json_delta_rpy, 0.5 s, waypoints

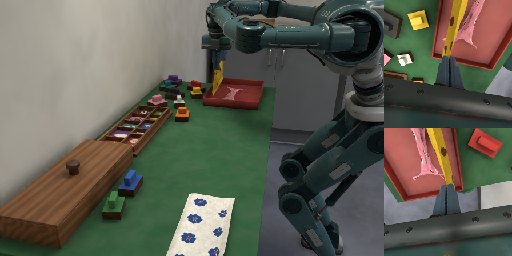R 502 -134 148, 0 1 -100, 100 1 0, 2. L 499 48 148, -1 0 -100, -100 -1 1, 2. Base. Camera 242 1427 490, 23 -89 -40, -97 -25 0

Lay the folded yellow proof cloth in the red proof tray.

{"right": {"position": {"x": 1.8, "y": -10.2, "z": -19.8}, "rotation": {"roll": -0.1, "pitch": 0.0, "yaw": 0.0}, "grip": 0.03}, "left": {"position": {"x": 1.6, "y": -9.1, "z": -19.8}, "rotation": {"roll": 0.0, "pitch": 0.0, "yaw": -0.5}, "grip": 0.00}, "base": {"forward": 0.0, "left": 0.2, "turn_left": 0.0}}
